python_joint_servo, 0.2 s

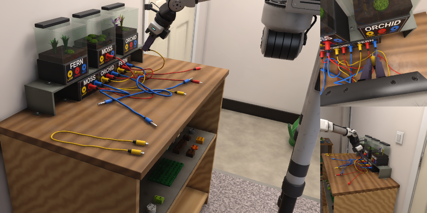R joints 81 109 -95 115 88 -52 37, 757 -174 131, 50 2 -87, 4 -100 0, 11. Torso joints 600. Camera 165 1032 525, 35 -83 -44, -91 -42 5
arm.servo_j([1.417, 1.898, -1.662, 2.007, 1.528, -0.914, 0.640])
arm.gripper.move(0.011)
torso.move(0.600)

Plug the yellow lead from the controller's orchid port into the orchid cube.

arm.servo_j([1.375, 1.890, -1.680, 1.963, 1.513, -0.924, 0.672])
arm.gripper.move(0.000)
